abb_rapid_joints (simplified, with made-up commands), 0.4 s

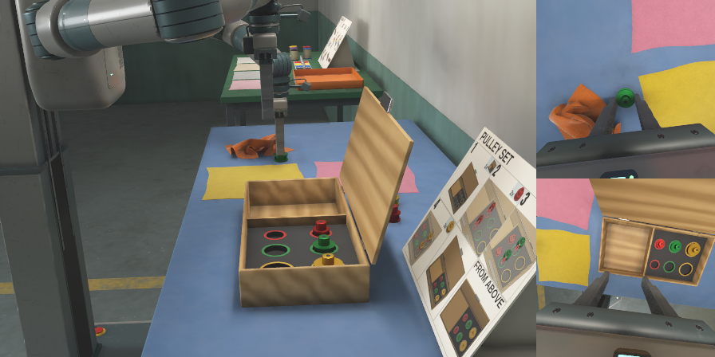R joints 100 48 -90 123 -81 92 -105, 500 -220 1079, 0 0 -100, 0 -100 0, 75. L joints 77 51 -101 111 75 -74 63, 536 281 837, 0 0 -100, 0 -100 0, 41. Torso joints 755. Base. Camera 495 -1523 1379, 0 94 -33, 100 -1 -4
T_ROB_R: MoveAbsJ [99.6,48.2,-90.4,123.0,-81.3,91.9,-105.2], v10, fine, tool0;
T_ROB_R: g_MoveTo 75.2;
T_ROB_L: MoveAbsJ [77.3,50.9,-100.6,110.6,74.8,-73.8,62.6], v10, fine, tool0;
T_ROB_L: g_MoveTo 40.8;
Set_torso [755.0];
Set_base [0.0,0.0,0.0];

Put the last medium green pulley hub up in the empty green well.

T_ROB_L: MoveAbsJ [77.2,50.8,-100.6,110.5,74.9,-73.8,62.6], v10, fine, tool0;
T_ROB_L: g_MoveTo 33.8;
